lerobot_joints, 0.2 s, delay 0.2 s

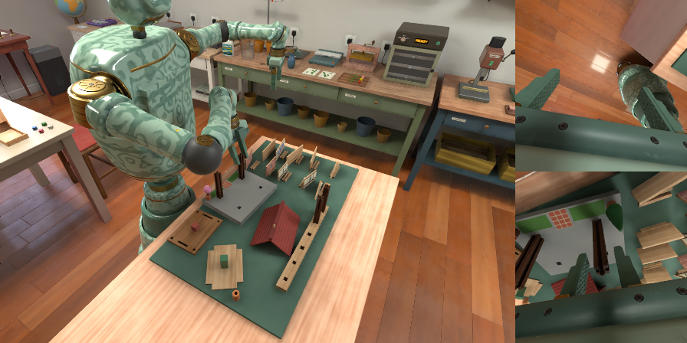R joints 84 14 -93 121 108 -127 -9, 364 -27 119, 29 -11 -95, 35 94 0, 36. L joints 48 87 -37 108 129 -117 59, 378 481 194, 0 0 -100, 0 -100 0, 110. Torso joints 355. Base. Camera 619 -767 710, -19 74 -64, 97 26 1
{"right_j1.pos": 83.9, "right_j2.pos": 14.0, "right_j3.pos": -92.6, "right_j4.pos": 120.8, "right_j5.pos": 107.8, "right_j6.pos": -127.4, "right_j7.pos": -8.9, "right_grip.pos": 33, "left_j1.pos": 48.0, "left_j2.pos": 87.1, "left_j3.pos": -37.0, "left_j4.pos": 108.4, "left_j5.pos": 128.6, "left_j6.pos": -117.0, "left_j7.pos": 59.4, "left_grip.pos": 100, "t1.pos": 355.0, "forward.pos": 0.0, "left.pos": 0.0, "turn_left.pos": 0.0}

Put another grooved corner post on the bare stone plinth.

{"right_j1.pos": 89.0, "right_j2.pos": 15.8, "right_j3.pos": -88.5, "right_j4.pos": 120.9, "right_j5.pos": 115.2, "right_j6.pos": -129.1, "right_j7.pos": -11.1, "right_grip.pos": 33, "left_j1.pos": 48.0, "left_j2.pos": 87.0, "left_j3.pos": -37.0, "left_j4.pos": 108.4, "left_j5.pos": 128.6, "left_j6.pos": -117.0, "left_j7.pos": 59.5, "left_grip.pos": 100, "t1.pos": 354.8, "forward.pos": 0.1, "left.pos": 0.0, "turn_left.pos": 0.0}
